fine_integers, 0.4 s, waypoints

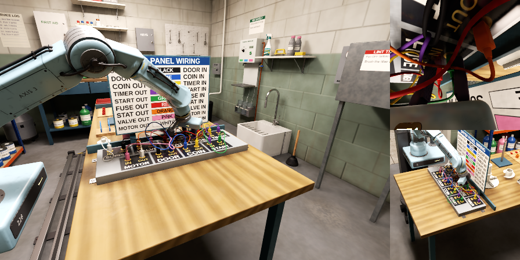R 737 141 52, 28 27 -92, -68 73 1, 30. Base. Camera 445 -574 358, 40 85 -35, 91 -42 1
73692,14135,5151,-10107,25784,2125,2969,0,0,0

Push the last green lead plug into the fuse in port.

71260,12661,13160,-11432,25113,2474,2974,0,19,1
